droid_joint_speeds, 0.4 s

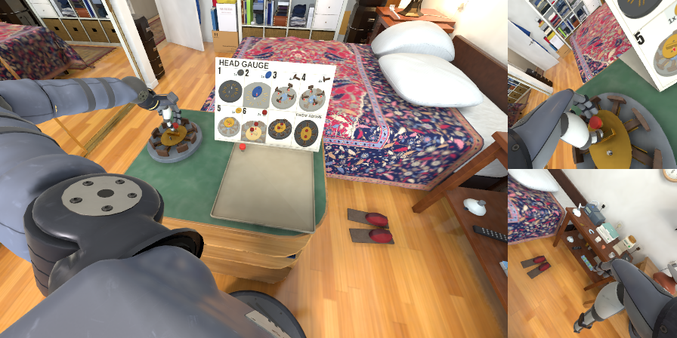R joints 113 43 -93 108 -106 103 -84, 539 -212 294, -1 0 -100, 80 -60 0, 96, tips 15 -12 123, 21 106 124, 4 106 125, -13 107 122, -28 104 102. L joints 60 103 -82 88 82 -34 26, 393 693 69, -1 0 -100, -85 -52 1, 30, tips 15 -24 125, 24 -69 125, 6 -69 125, -10 -40 65, -22 -40 58. Torso joints 596. Base. Camera 109 49 552, 49 41 -77, 64 -77 0

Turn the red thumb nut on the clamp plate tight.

[0.00, 0.00, 0.00, 0.00, 0.00, 0.00, 0.00, 0.00, 0.000, 0.000, 0.000, 0.000, 0.000, 0.000, 0.000, 0.000, 0.000, 0.000, 0.000, 0.000, 0.000, 0.000, 0.000, -0.03, -0.19, 0.18, 0.19, -1.00, -0.98, 2.05, 0.69, 0.000, 0.000, 0.000, 0.000, 0.000, 0.000, 0.000, 0.000, 0.000, 0.000, 0.000, 0.003, 0.003, 0.001, 0.004, 0.000, 0.000, 0.000, 0.000]
